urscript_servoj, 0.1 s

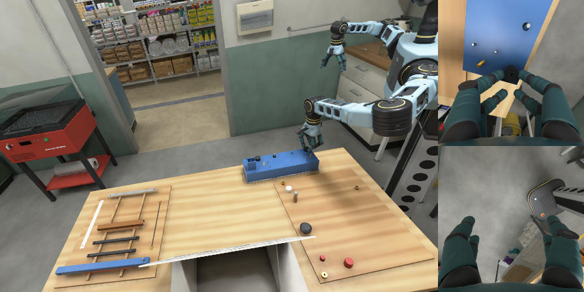R joints 114 87 -100 125 -81 101 69, 362 -341 239, 0 0 -100, -87 50 0, 112, tips 19 -66 131, 19 66 131, -19 66 131, -19 -66 131. L joints 91 71 -107 118 -97 76 7, 404 285 84, 0 0 -100, 75 -66 0, 20, tips 18 18 131, 19 -18 131, -19 -13 130, -19 13 130. Torso joints 718. Base. Camera 361 1186 770, 41 -69 -60, -90 -41 -14
servoj([1.9910, 1.5118, -1.7468, 2.1864, -1.4060, 1.7559, 1.2107]) # right
rq_move(0) # right
set_thumb([0.019, -0.066, 0.131]) # right
set_index([0.019, 0.066, 0.131]) # right
set_middle([-0.019, 0.066, 0.131]) # right
set_ring([-0.019, -0.066, 0.131]) # right
servoj([1.5936, 1.2416, -1.8640, 2.0668, -1.6961, 1.3244, 0.1145]) # left
rq_move(210) # left
set_thumb([0.018, 0.018, 0.131]) # left
set_index([0.019, -0.018, 0.131]) # left
set_middle([-0.019, -0.013, 0.130]) # left
set_ring([-0.019, 0.013, 0.130]) # left
set_torso([0.718])
set_base([0.000, 0.000, 0.0000])

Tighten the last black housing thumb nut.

servoj([1.9908, 1.5110, -1.7468, 2.1859, -1.4062, 1.7559, 1.2109]) # right
servoj([1.5859, 1.2845, -1.8576, 2.0797, -1.7001, 1.3292, -0.6041]) # left
rq_move(243) # left
set_thumb([0.018, 0.017, 0.130]) # left
set_index([0.019, -0.015, 0.130]) # left
set_middle([-0.019, -0.016, 0.130]) # left
set_ring([-0.019, 0.015, 0.130]) # left
set_base([0.000, 0.000, -0.0004])
